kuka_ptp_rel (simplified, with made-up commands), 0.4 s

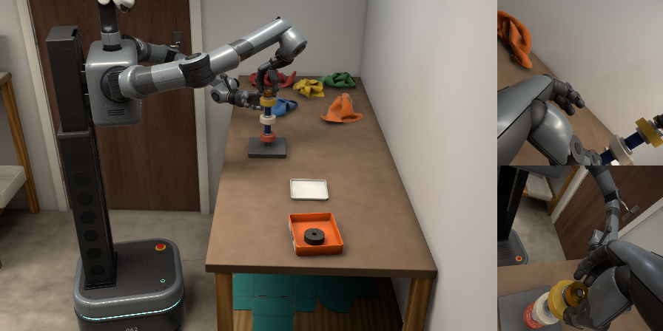R joints 97 60 -76 73 141 -95 -81, 581 -167 238, 2 1 -100, -50 86 0, 41, tips 17 18 124, 26 76 124, 6 76 124, -13 40 67. L joints 43 59 -58 100 -122 -11 -79, 574 -12 126, 7 -100 0, -100 -7 0, 68, tips 16 -4 123, 27 -89 125, 6 -89 124, -13 -41 66. Torso joints 610. Camera 188 -1934 934, 16 86 -48, 98 -18 0

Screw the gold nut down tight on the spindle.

R: PTP_REL {A1 0.02, A2 -0.10, A3 0.01, A4 -0.05, A5 -0.03, A6 0.00, A7 0.05}
R: GRIP(34.4)
R: SET_thumb({thumb_x 0.3, thumb_y 4.9, thumb_z -0.1})
R: SET_index({index_x 0.0, index_y -3.7, index_z -0.1})
R: SET_middle({middle_x 0.0, middle_y -4.6, middle_z -0.1})
L: PTP_REL {A1 0.06, A2 0.07, A3 -0.09, A4 -0.03, A5 -0.03, A6 -0.11, A7 0.13}
L: GRIP(67.3)
